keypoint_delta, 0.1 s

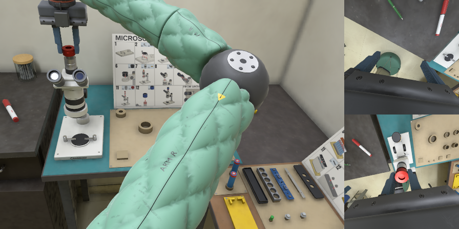R -256 334 729, 0 100 2, 99 0 17, 32. L -581 425 595, 0 100 0, 90 0 44, 110. Camera 680, 6 59 81, 100 -10 0

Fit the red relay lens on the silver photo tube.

R501502500509501502490501498 L500500500
